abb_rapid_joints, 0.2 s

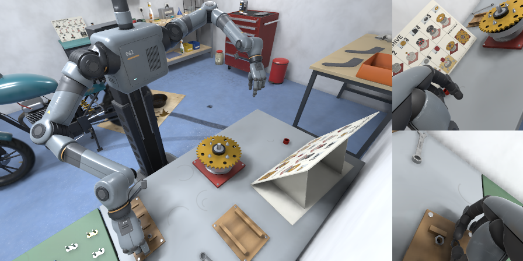R joints 2 56 -19 96 24 -53 52, 554 -464 13, 0 -1 -100, 92 -40 1, 2, tips 17 32 107, 25 57 109, 6 44 65, -13 42 58. L joints 35 103 -47 119 109 -36 -20, 517 347 183, 0 0 -100, -76 65 0, 36, tips 17 -10 124, 27 -82 125, 6 -44 75, -13 -40 67. Torso joints 733. Base. Camera 851 -485 668, -51 56 -66, 77 63 -6
T_ROB_R: MoveAbsJ [1.6,56.0,-19.0,96.2,24.3,-53.2,52.4], vmax, fine, tool0;
T_ROB_R: g_MoveTo 2.4;
T_ROB_R: Set_thumb [17.3,31.6,107.5];
T_ROB_R: Set_index [24.8,56.6,109.0];
T_ROB_R: Set_middle [5.6,44.3,65.4];
T_ROB_R: Set_ring [-13.4,41.8,58.1];
T_ROB_L: MoveAbsJ [34.8,102.9,-47.1,118.5,108.7,-36.5,-19.6], vmax, fine, tool0;
T_ROB_L: g_MoveTo 35.9;
T_ROB_L: Set_thumb [16.5,-10.3,123.8];
T_ROB_L: Set_index [26.7,-81.6,125.2];
T_ROB_L: Set_middle [5.6,-43.9,75.0];
T_ROB_L: Set_ring [-13.1,-40.2,66.9];
Set_torso [732.9];
Set_base [0.0,0.0,0.0];

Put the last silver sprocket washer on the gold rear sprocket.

T_ROB_R: MoveAbsJ [0.9,58.8,-17.6,100.9,27.9,-54.8,49.8], vmax, fine, tool0;
T_ROB_R: g_MoveTo 0.0;
T_ROB_R: Set_thumb [18.2,35.6,105.9];
T_ROB_R: Set_index [24.8,52.9,107.6];
T_ROB_R: Set_middle [5.6,44.6,65.3];
T_ROB_R: Set_ring [-13.3,41.9,57.8];
T_ROB_L: MoveAbsJ [34.7,103.0,-47.1,118.5,108.8,-36.4,-19.7], vmax, fine, tool0;
T_ROB_L: g_MoveTo 35.6;
T_ROB_L: Set_thumb [16.4,-10.4,123.8];
T_ROB_L: Set_index [26.4,-81.8,125.2];
T_ROB_L: Set_middle [5.6,-43.9,75.4];
T_ROB_L: Set_ring [-13.1,-40.2,67.1];
